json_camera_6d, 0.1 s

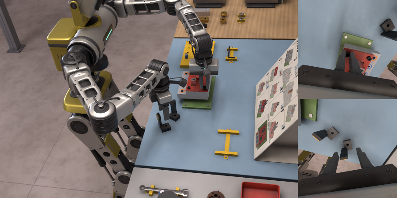R 58 51 1546, 12 75 65, 30 59 -75, 50. L 228 -53 1629, 12 75 65, -98 -3 22, 12. Base. Camera 2017, -12 -75 -65
{"right": {"position": [0.058, 0.051, 1.546], "rotation": [0.945, -0.286, 0.157, 0.303, 0.592, -0.747], "gripper": 0.050}, "left": {"position": [0.228, -0.053, 1.629], "rotation": [-0.178, 0.662, -0.728, -0.976, -0.025, 0.215], "gripper": 0.012}, "base": [0.000, 0.000, 0.000]}

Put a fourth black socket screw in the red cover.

{"right": {"position": [0.058, 0.051, 1.546], "rotation": [0.945, -0.286, 0.157, 0.303, 0.592, -0.747], "gripper": 0.050}, "left": {"position": [0.228, -0.053, 1.630], "rotation": [-0.279, 0.656, -0.702, -0.952, -0.094, 0.291], "gripper": 0.000}, "base": [0.000, 0.000, 0.000]}
